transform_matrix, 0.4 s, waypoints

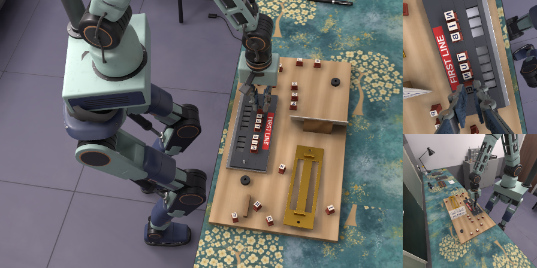R 393 -105 78, 1 0 -100, -97 25 -1, 13. Camera 319 -952 1270, -6 54 -84, 99 -5 -11
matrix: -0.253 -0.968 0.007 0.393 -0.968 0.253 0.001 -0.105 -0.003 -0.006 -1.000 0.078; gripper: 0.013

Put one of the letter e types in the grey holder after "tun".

matrix: -0.255 -0.967 0.007 0.393 -0.967 0.255 0.001 -0.105 -0.003 -0.006 -1.000 0.074; gripper: 0.009
